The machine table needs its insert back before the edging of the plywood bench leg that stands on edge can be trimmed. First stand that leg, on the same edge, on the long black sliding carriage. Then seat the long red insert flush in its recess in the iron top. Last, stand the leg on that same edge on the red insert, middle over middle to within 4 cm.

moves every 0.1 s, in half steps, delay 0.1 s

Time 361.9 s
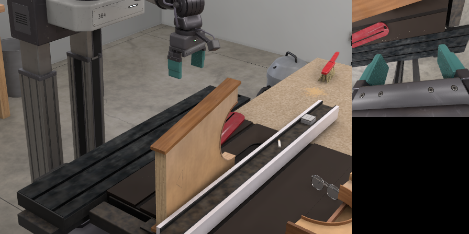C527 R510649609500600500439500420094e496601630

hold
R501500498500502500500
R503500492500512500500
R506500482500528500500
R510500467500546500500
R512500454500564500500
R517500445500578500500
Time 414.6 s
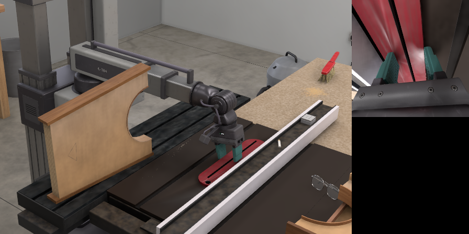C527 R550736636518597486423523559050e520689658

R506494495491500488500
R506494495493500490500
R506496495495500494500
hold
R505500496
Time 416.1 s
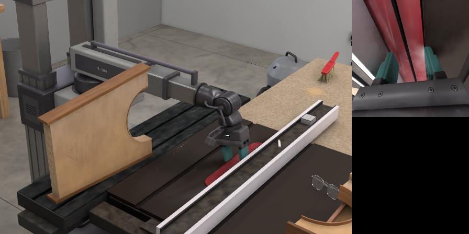C527 R554736633519597486423524559050e524689655

hold
R501498498
R501492498
R500484500e503484500
R500474500e502474501
R500464500e502464501
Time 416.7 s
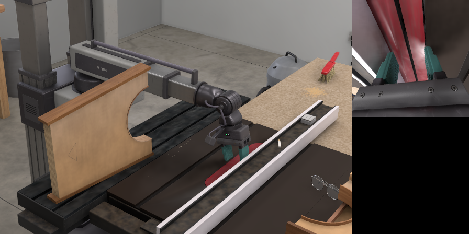C527 R554733633520597485423524559050e524686655

R500456500e502456501
R500448500e499452502
R500442500e499450502
R500436500e498450503
R500436500e498450503
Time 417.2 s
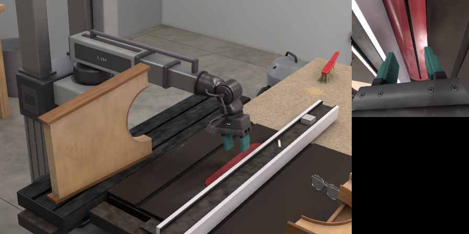C527 R554723633520597485423525559050e524675655

R500436500e499450502
R500438500e500450500
R500436500e500450500
R500436500e500450500
R500438500e500450500
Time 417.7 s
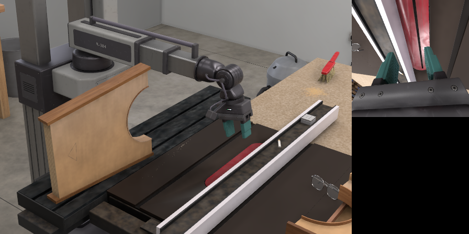C527 R554709633521597485423526559050e524662655

R500438500e500450500
R500436500e500450500
R500436500e499450502
R500436500e499450502
R500440500e502450501
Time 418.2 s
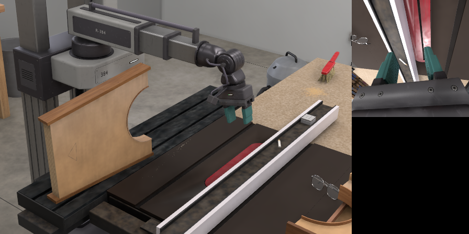C527 R554698633521597485423526559050e524650655

R500440500e502450501
R500436500e499450502
R500436500e499450502
R500438500e500450500
R500436500e500450500
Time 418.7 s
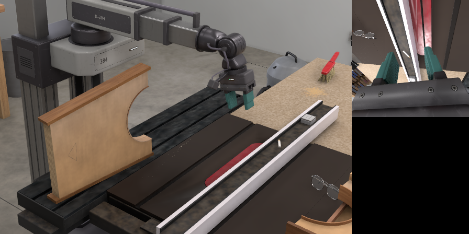C527 R554684633520597485423526559050e524637655

R500438500e500450500
R500438500e500450500
R500438500e500450500
R500438500e500450500
R500438500e500450500
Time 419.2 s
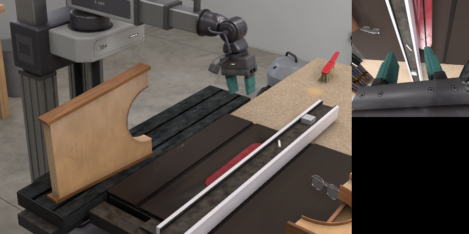C527 R554673633520597485423525559050e524625655

R500438500e500450500
R500440500e502450501
R500448500e503450500
R500456500e504456498
R500468500e503468500
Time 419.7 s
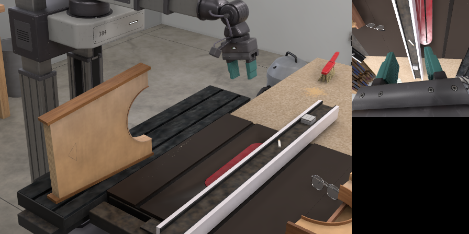C527 R554661633520597485423525559050e525612655

R500482500e500482500
hold
hold
hold
hold
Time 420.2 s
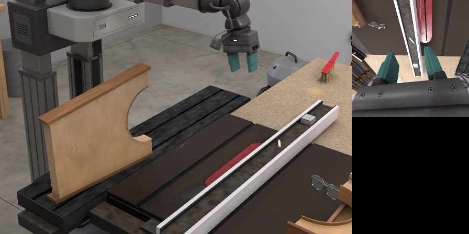C527 R554657633520597485423524559050e524610655

R479500492502500501540
R452502481500502503540
R419502468502502504540
R397502460504502505540
R385502456505502504540
R382502453504502505534
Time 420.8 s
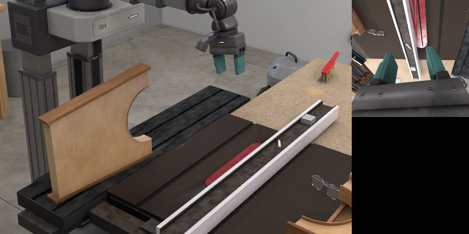C527 R538658627517598487423521560065e509610649

R383502456504502505500
R381502455504504505500
R382502453504504505500
R382502453502504507500
R382502453502502507500
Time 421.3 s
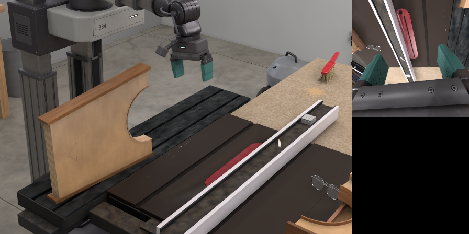C527 R510658616514599490424517562094e487610640

R382502453502502507500
R382502453505502506500
R382502453505504506500
R384502455504504505500
R384502455502502507500
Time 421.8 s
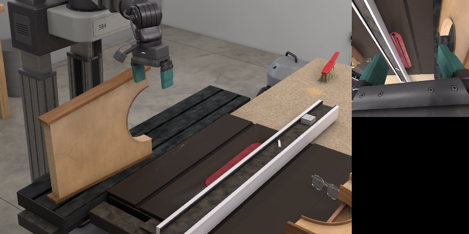C527 R482658605510599493425512565094e466610630

R382502453502502507500
R381502452504502505500
R381502452505504506500
R381500452
R383500452502502507500
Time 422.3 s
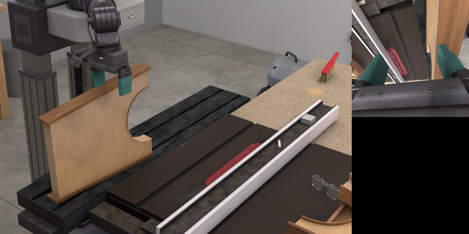C527 R454659594506600496426507567094e445610620

R382500453502502507500
R382500453504504508500
R384500455505504506500
R403500462504502505500
R427500470
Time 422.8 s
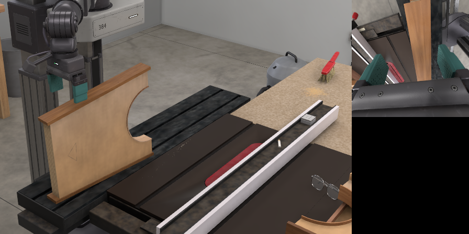C527 R426659584502600499427502568094e424610608

R460500483500500503500
R483500492
hold
hold
hold
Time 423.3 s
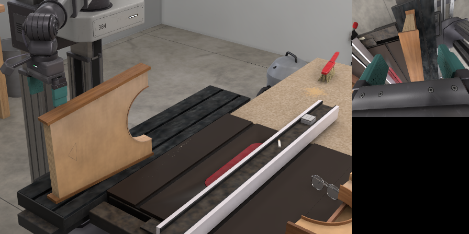C527 R419659581500600500427500568094e420610606

R501504498
R501516498e501516498
R500532500e501532498
R500550500e500544500
R500562500e500550500
R500566500e501552498
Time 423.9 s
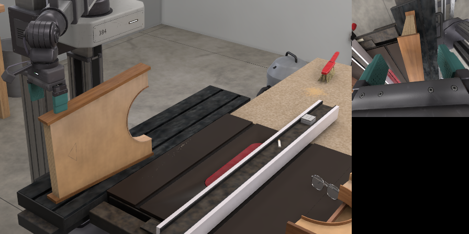C527 R419668581500600500427500568094e420618606

R500564500e500550500
R500562500e500550500
R500564500e501550498
R500558500e501550498
R500546500e500546500
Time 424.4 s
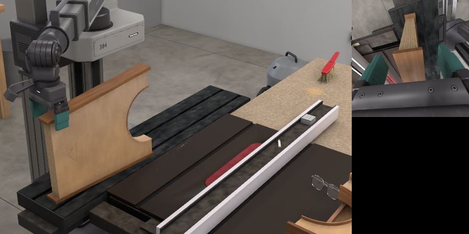C527 R419679581500600500427500568094e420630606

R500526500e501526498
hold
hold
R500500500500500500460
R500500500500500500460
R500500500500500500460
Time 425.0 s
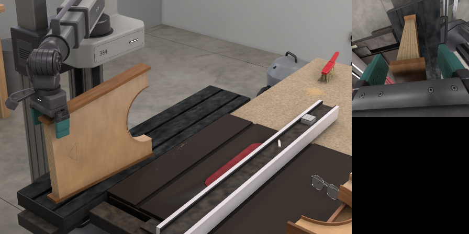C527 R419682581500600500427500568094e420634606

hold
R500500500500500500460
R500500500500500500460
R500500500500500500460
R500500500500500500460
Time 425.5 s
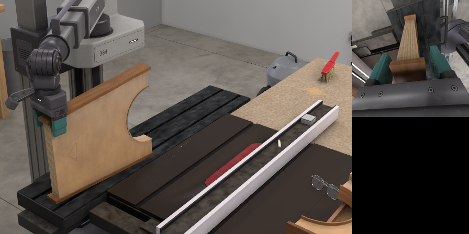C527 R419682581500600500427500568059e420634606

R500500500500500500460
R500500500500500500460
R500500500500500500490
R500500500500500500490
R500500500500500500490
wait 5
R500498500
R500492500
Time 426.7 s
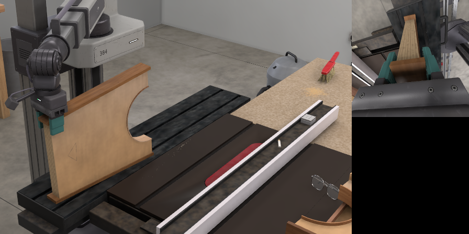C527 R419682581500600500427500569044e420633606

R500488500
R499488502
hold
R499486502
Re498500499
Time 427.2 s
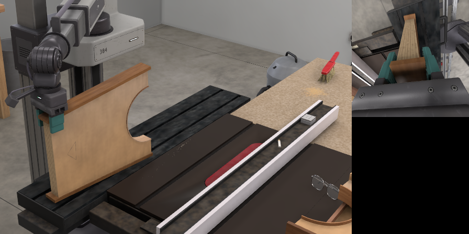C527 R419680580500600500427500569044e421631606

Re500502497
Re498512496
Re500512497
Re500512497
R504498498500498500500e504512495
R512498491500494500500e510512490
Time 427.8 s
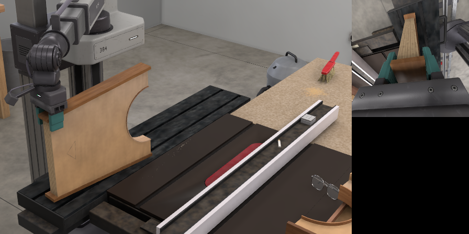C527 R419679580500600500427500569044e421630606

R522498481500490500500e520512480
R533498473500486500500e529512472
R547498465500482500500e539512465
R559498459500476500500e550512457
R568500456500474500500e558512456
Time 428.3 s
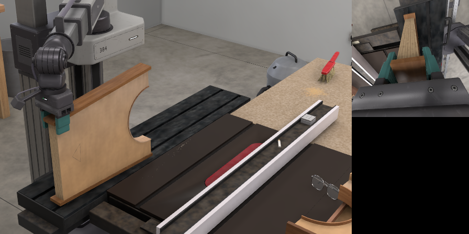C527 R426679574500600500420500561044e428630598

R574500458500474500500e563512457
R575500461500474500500e565510461
R577498465497474500500e567508465
R579498469497474500500e567508468
R579498472497474500500e569508472
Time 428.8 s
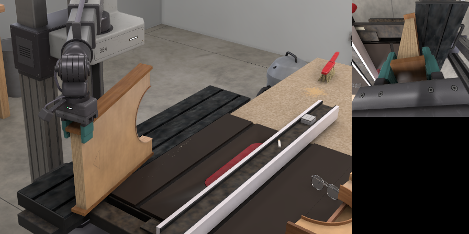C527 R444680564500600500409500541044e443631589

R582498474500474500500
R583498477500474500500
R580496483500476500500
R581496489500476500500e571508486
R584498491498474499500e573508490
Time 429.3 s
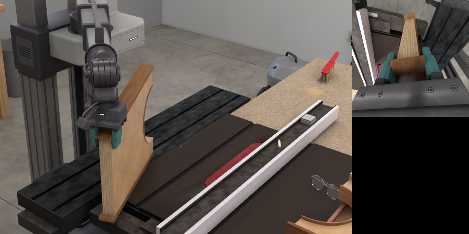C527 R463680558500600499402500520044e460631582

R586498495498474499500
R584498498498476499500e574508496
R584496501500476500500e574508498
R579498505500476500500e570510500
R572498507500480500500e563508503
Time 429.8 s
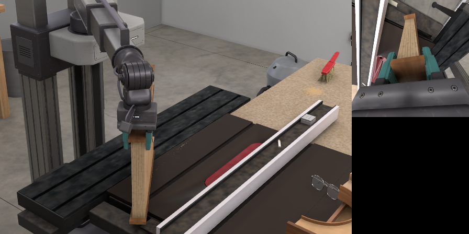C527 R486680556500600499400500496044e477631580

R558498509500484500500e551508506
R544496508498488499500e538508506
R528498509498492499500e524508505
R512498507e511508506
Re503508502
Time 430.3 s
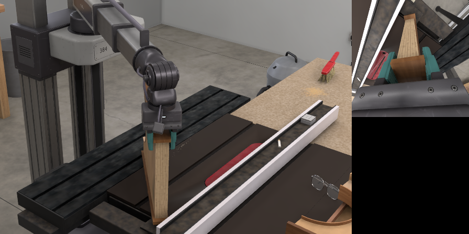C527 R495680557500600499401500485044e486631581

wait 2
Re499508502
R499500504e500512503
R499502504e500514503
Re499512502
Re498510503
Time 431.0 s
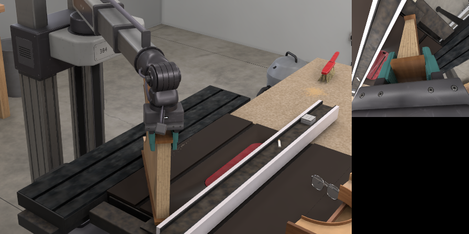C527 R496681557500600499401500485044e486632581

Re498508503
Re498508503
Re498508503
Re498508503
Re498508503
R498498503500502500509e498508503
Re498508503
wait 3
R498508503
R499508502500502500540
